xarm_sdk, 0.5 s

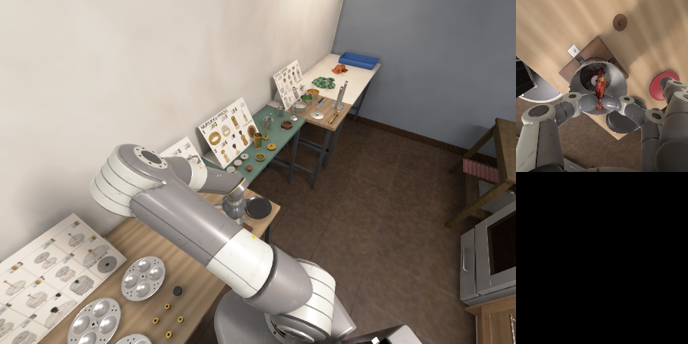R 497 6 129, 13 5 -99, 97 -23 11, 5, tips 0 -18 158, 30 100 173, 0 10 160, -30 100 174. Base. Camera 11 122 976, 61 -30 -74, -44 -90 0
arm.set_servo_cartesian([496.8, 5.6, 128.9, 173.6, -4.3, 77.0])
arm.set_gripper_position(27)
arm.move_thumb(0.0, -18.4, 158.2)
arm.move_index(30.3, 100.2, 173.4)
arm.move_middle(0.0, 9.8, 160.0)
arm.move_ring(-30.3, 100.4, 173.6)
base.move(0.0, 0.0, 0.0)

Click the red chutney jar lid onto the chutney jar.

arm.set_gripper_position(128)
arm.move_thumb(0.0, -24.6, 158.2)
arm.move_index(30.3, 117.5, 162.9)
arm.move_middle(0.0, 21.7, 159.8)
arm.move_ring(-30.3, 117.9, 162.0)
